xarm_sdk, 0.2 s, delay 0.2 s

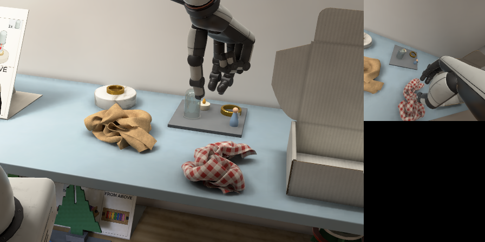R 457 -389 194, -2 2 -100, 72 -69 -2, 40, tips 22 36 176, 33 98 178, 9 98 177, -14 57 94, -30 56 85. Camera -462 -235 531, 91 -10 -41, -8 -99 6
arm.set_servo_cartesian([456.6, -389.4, 193.7, -178.6, 0.1, 46.3])
arm.set_gripper_position(252)
arm.move_thumb(21.5, 35.9, 176.1)
arm.move_index(33.4, 97.6, 177.7)
arm.move_middle(8.7, 97.7, 177.2)
arm.move_ring(-14.1, 57.2, 93.9)
arm.move_little(-30.4, 55.6, 84.9)

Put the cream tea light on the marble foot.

arm.set_servo_cartesian([543.5, -397.3, 176.5, -179.2, 0.0, 38.4])
arm.set_gripper_position(262)
arm.move_thumb(21.6, 34.9, 176.3)
arm.move_index(33.4, 98.1, 177.8)
arm.move_middle(8.7, 98.1, 177.3)
arm.move_ring(-14.2, 57.3, 94.1)
arm.move_little(-29.9, 55.4, 85.2)
